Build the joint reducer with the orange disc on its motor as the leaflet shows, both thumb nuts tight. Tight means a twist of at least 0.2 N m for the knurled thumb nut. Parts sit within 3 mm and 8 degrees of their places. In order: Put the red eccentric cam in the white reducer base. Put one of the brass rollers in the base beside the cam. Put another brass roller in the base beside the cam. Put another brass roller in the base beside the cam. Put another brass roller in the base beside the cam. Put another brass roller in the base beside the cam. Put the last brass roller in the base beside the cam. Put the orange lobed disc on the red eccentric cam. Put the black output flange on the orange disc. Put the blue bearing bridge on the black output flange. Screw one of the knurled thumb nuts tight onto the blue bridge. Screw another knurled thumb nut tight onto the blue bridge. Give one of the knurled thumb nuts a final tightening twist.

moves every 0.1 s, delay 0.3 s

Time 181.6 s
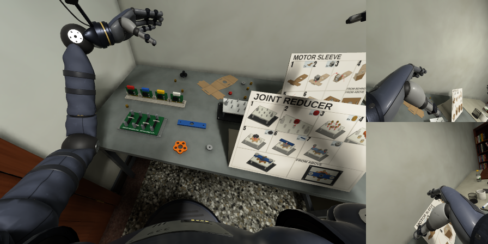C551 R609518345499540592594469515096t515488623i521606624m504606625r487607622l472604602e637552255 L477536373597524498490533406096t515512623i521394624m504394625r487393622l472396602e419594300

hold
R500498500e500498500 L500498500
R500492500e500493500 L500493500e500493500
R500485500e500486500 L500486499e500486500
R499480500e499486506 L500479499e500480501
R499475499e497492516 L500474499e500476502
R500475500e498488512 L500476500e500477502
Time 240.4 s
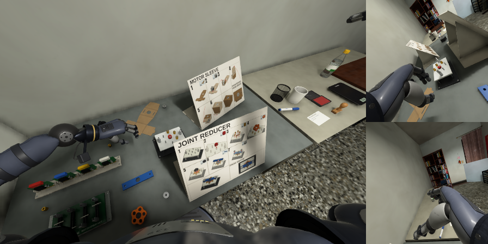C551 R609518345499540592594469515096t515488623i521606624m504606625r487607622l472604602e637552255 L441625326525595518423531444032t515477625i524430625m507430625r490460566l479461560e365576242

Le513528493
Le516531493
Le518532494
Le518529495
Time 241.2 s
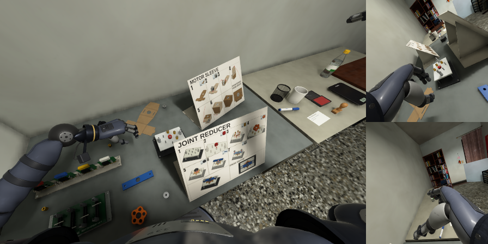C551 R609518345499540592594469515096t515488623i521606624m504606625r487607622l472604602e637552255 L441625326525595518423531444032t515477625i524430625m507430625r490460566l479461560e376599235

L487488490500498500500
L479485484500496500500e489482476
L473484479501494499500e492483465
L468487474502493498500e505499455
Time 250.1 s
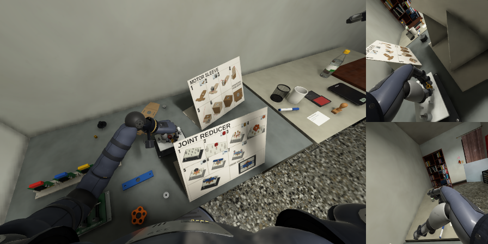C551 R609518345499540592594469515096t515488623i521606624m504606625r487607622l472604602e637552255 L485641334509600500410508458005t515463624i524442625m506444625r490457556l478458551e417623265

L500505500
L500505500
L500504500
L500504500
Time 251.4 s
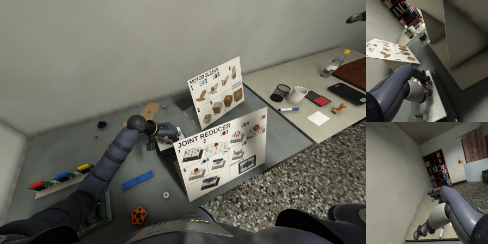C551 R609518345499540592594469515096t515488623i521606624m504606625r487607622l472604602e637552255 L485646334509600500410508458006t515464624i524442625m506443625r490457556l478458551e417624263

L498482500500499499500t500508500i500492500m500491500r500501502l500501501
L490474501500497498500t500512500i500489500m500487500r500504503l501503503
L480470503502496496500r500501505l501502505
L467474504504493492500m500494500r500501504e482499486
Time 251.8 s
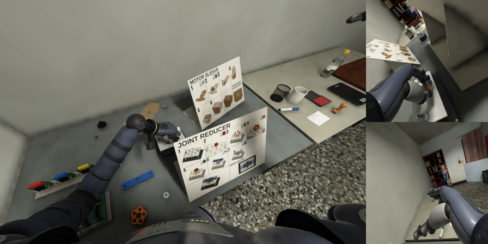C551 R609518345499540592594469515096t515488623i521606624m504606625r487607622l472604602e637552255 L485643334509600500410508458012t515467624i524438625m506440625r490457556l478458551e417624264

L456480505506491489500r500498505l500500503e478501473
L451487506507490489500r500501505l500499503
L449492506506488491500t500501500l500500503
L448496506504487495500r500501503
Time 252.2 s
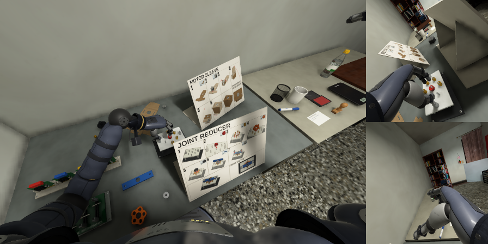C551 R609518345498540592594469515096t515488623i521606624m504606625r487607622l472604602e637552255 L474631335518598506415518451034t515477624i524428626m506428625r490459561l479461555e411622262

L449498507502486499500
L449499508501485500500l500500501e488496483
L449500508500485500500e491497484
L449501507500485501500e491496486
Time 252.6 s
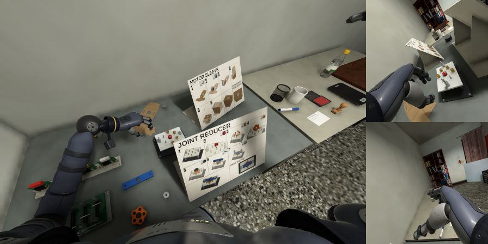C551 R609518345498540592594469515096t515488623i521606624m504606625r487607622l472604602e637552255 L452628338526595518428532438035t515478624i524428626m506428625r490460566l478461559e401621248

L449501507501485501500
L449503507501485501500
L450505507501485500500
L450508508501485500500
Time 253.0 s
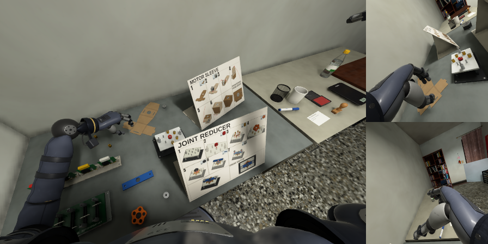C551 R609518345499540592594469515096t515488623i521606624m504606625r487607622l472604602e637552255 L429627342521595524444532424035t515478624i524428626m506428625r490460566l478461559e397619241

L451511508501485501500
L452515507498486502500e500499500
L454519507495487503500
L459522508491488504500
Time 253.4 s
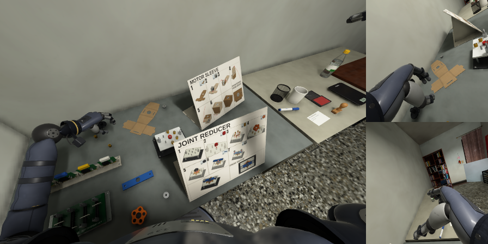C551 R609518345499540592594469515096t515488623i521606624m504606625r487607622l472604602e637552255 L406630345515594530463533413035t515478624i524428626m506428625r490460566l478461559e394618237

L463525508487490504500
L467524508487492504500
L470522507490494503500
L478517504494496502500
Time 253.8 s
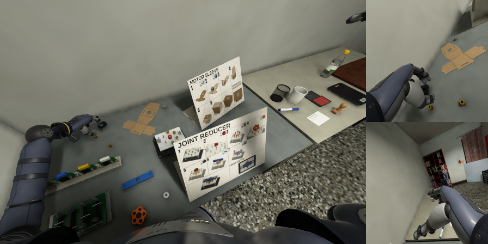C551 R609518345499540592594469515096t515488623i521606624m504606625r487607622l472604602e637552254 L386639348506597522479523405035t515478624i524428626m506428625r490460566l478461559e392617239

L486510502498497501500
L493505501
L498502500500499501500
hold
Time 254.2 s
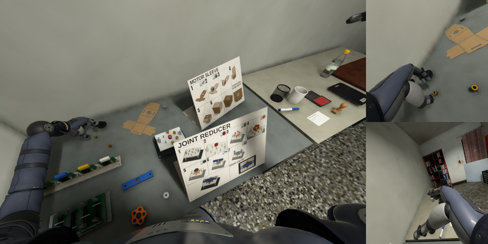C551 R609518345499540592594469515096t515488623i521606624m504606625r487607622l472604602e637552254 L374648350502600509487509401035t515478624i524428626m506428625r490460566l478461559e390613246

L500500500
hold
hold
L500508500t500497500i500505500m500504500
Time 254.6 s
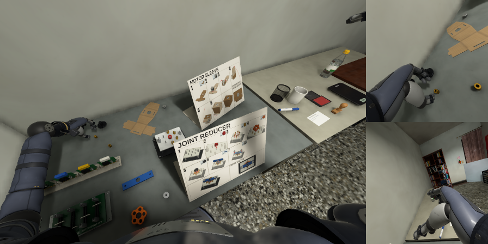C551 R609518345499540592594469515096t515488623i521606624m504606625r487607622l472604602e637552254 L373649350501600509488509401035t515478624i524428626m506428625r490460566l478461559e389613247

L501516500t500496500i500506500m500505500
L501519500
L500519500t500497500i500506500m500505500
L501515500t500497500i500506500m500505500
L500511500t500497500i500506500m500505500
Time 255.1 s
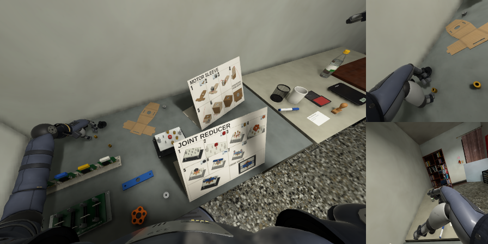C551 R609518345499540592594469515096t515488623i521606624m504606625r487607622l472604602e637552254 L373654350501600509488509401028t515475624i524433626m506432625r490460566l478461559e390614247

Lt500497500i499506500m500505500
Lt500496500i499506500m500505500
Lt500496500i500506500m500505500
Lt500496500i500506499m500505500
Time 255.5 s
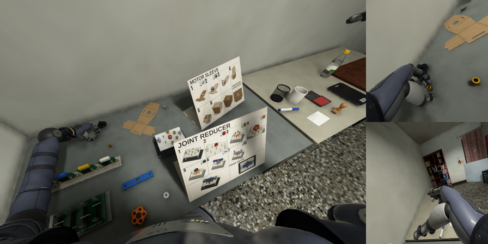C551 R609518345499540592594469515096t515488623i521606624m504606625r487607622l472604602e637552254 L373660350501600509488509401019t515472624i524439626m506437625r490460566l478461559e392615247

Lt500496500i500506499m500505500
Lt500496500m500505500
Lt500499500i500501500m500501500
Lt500494498i499502499m500502498r500500499l501500499
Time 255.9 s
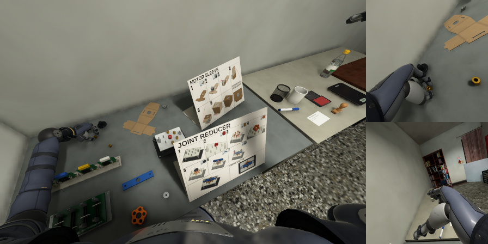C551 R609518345499540592594469515096t515488623i521606624m504606625r487607622l472604602e637552254 L373660350501600509488509401009t515468624i524446625m506443625r490460566l478461559e392615247

Lt501489496i499503498m499504497r500500497l501500497
Lt501488496i499504498m499505497
L501499500i499505498m499506498r500500497
L501491499r500500497l501500498
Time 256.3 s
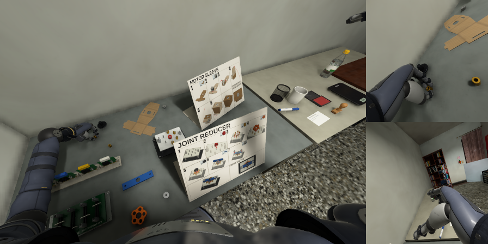C551 R609518345499540592594469515096t515488623i521606624m504606625r487607622l472604602e637552254 L373660350501600509488509401006t515468624i524448625m507444625r490460566l479461559e392615247

L503482499500501499500m500506497l501499498
L514474497504503499500r500500497l501499498
L527470495509504499500m500506497r500500497l500500498
L536470492513505497500e510512476
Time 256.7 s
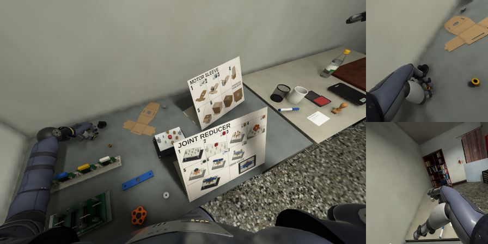C551 R609518345499540592594469515096t515488623i521606624m504606625r487607622l472604602e637552254 L373657350501600509488509401004t515466624i524448625m506444626r490460562l479461556e392615247

L540470491515506496500r500499497l500500498e514514475
L543470491511507497500e511510481
L544470492507508498500
L545473493503509499500r499499499l500499499
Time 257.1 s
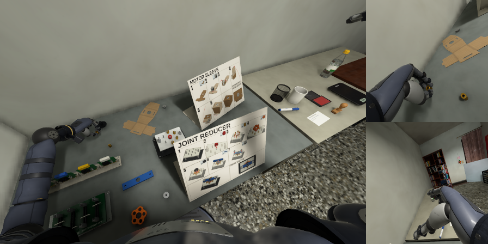C551 R609518345499540592594469515096t515488623i521606624m504606625r487607622l472604602e637552255 L386644348505597524482524405004t515466624i524448625m506444625r490460559l479460553e393617240

L547475493500510499500
L549478493499510499500
L550482493500509500500r500499499l500499499
L551487493501509499500e511506508
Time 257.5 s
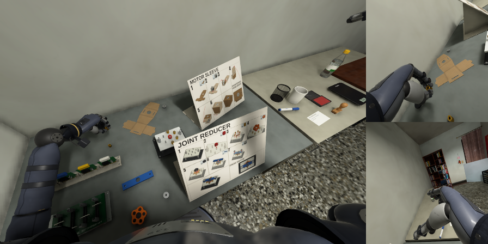C551 R609518345499540592594469515096t515488623i521606624m504606625r487607622l472604602e637552255 L406631345510594532471533410004t515466624i524448625m506444625r490459557l479459552e397620234

L552491492501510499500e514508509
L553496492500510499500e514508510
L553500492499509500500e515508511
L553504492497509501500e517507515
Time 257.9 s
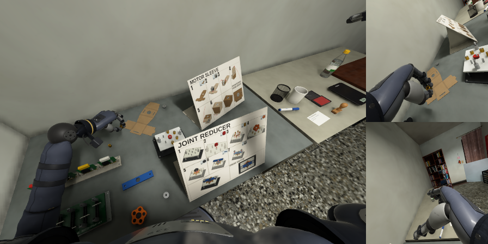C551 R609518345499540592594469515096t515488623i521606624m504606625r487607622l472604602e637552255 L429624342515594530458534416004t515466624i524448625m506444625r490458556l478458551e399621237

L553507493495509503500e520507520
L552512494492508506500
L550517494489507508500
L544521495489506508500
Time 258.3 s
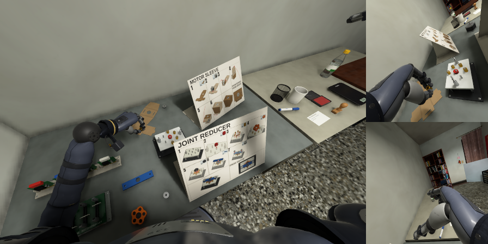C551 R609518345499540592594469515096t515488623i521606624m504606625r487607622l472604602e637553255 L453625338517595525446530421004t515466624i524448625m506444625r490458556l478458551e406625242

L536523496492504506500
L521522497496503503500
L508518498
L501510499
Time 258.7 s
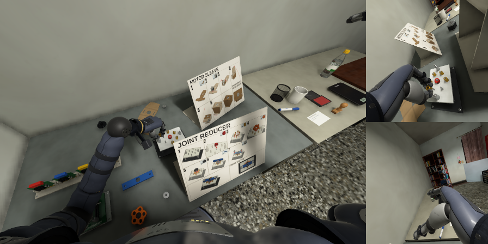C551 R609518345499540591594469515096t515488623i521606624m504606625r487607622l472604602e637552255 L475634335507599508436510424004t515466624i524448625m506444625r490458556l478458551e418627255

L500503500500500500500
hold
hold
hold
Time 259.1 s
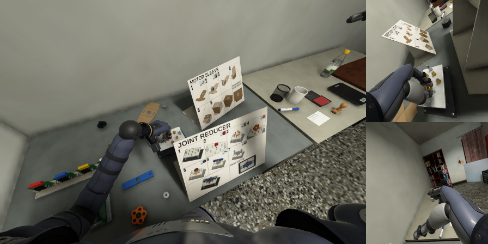C551 R609518345499540592594469515096t515488623i521606624m504606625r487607622l472604602e637552255 L477639335506600506434509425004t515466624i524448625m506444625r490458556l478458551e419628254

hold
hold
Lt500491498m500507497r500499500
L499500499
L499501499
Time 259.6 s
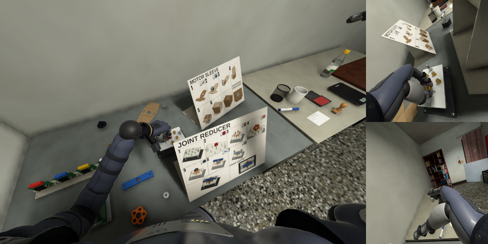C551 R609518345499540592594469515096t515488623i521606624m504606625r487607622l472604602e637552255 L477639335506600506434509425004t515466624i524448625m506444625r490458556l478458551e419628254

L499501498
L499502499
L499504500501500500500
L500505500
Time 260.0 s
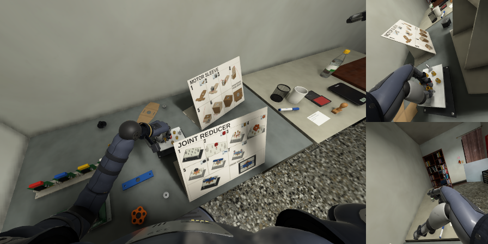C551 R609518345499540592594469515096t515488623i521606624m504606625r487607622l472604602e637552255 L477640334506600506434509425005t515467624i524449625m506445625r490457556l478458551e419628254

L500504499
L500504500
L500505500
L500505500
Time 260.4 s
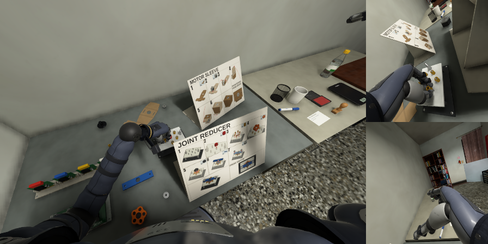C551 R609518345499540592594469515096t515488623i521606624m504606625r487607622l472604602e637552255 L477642334506600507434510425005t515466624i524449625m507445625r490457556l478458551e418628253

L500505499
L500505499
L500505500
L500504500
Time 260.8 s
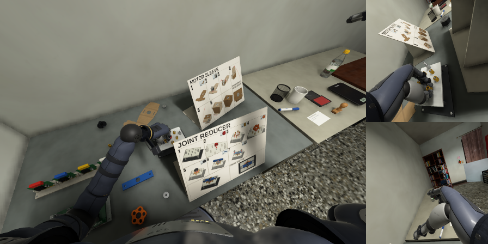C551 R609518345499540592594469515096t515488623i521606624m504606625r487607622l472604602e637552255 L477643334506600507434510425005t515466624i524449625m507445625r490457556l478458551e418628252

hold
hold
hold
L499500499t500495498i499502499m500503498
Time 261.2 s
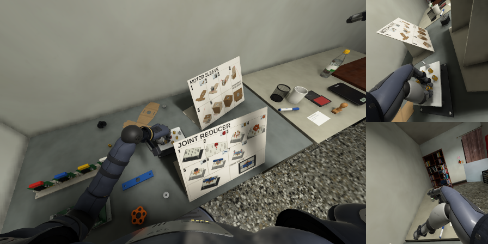C551 R609518345499540592594469515096t515488623i521606624m504606625r487607622l472604602e637552255 L477645334506600507434510425005t515466624i524449625m507445625r490457556l478458551e418628251

Lt500499500i500500501m500501500
Lt500502500i500499500m500499500
L500498500t500503500i500498499m500498499
L500491500t500504500i500496499m500497499
L499482500t500508500i501488500m500491499r500501502l500501501
